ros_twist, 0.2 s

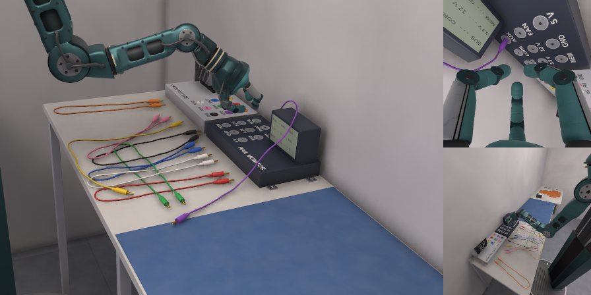R 508 -304 134, 64 -8 -77, 4 100 -7, 23, tips 0 -20 152, 17 10 152, -17 10 152. Base. Camera -589 -1072 677, 71 54 -45, 63 -77 6

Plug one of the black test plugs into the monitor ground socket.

twist: {linear: {x: -0.080, y: 0.099, z: 0.009}, angular: {x: 1.19, y: -0.70, z: -0.84}}
gripper: {position: 0.023}
thumb: {thumb_x: 0.000, thumb_y: 0.000, thumb_z: 0.000}
index: {index_x: 0.000, index_y: 0.000, index_z: 0.000}
middle: {middle_x: 0.000, middle_y: 0.000, middle_z: 0.000}
cmd_vel: {linear: {x: 0.000, y: 0.000}, angular: {z: 0.00}}
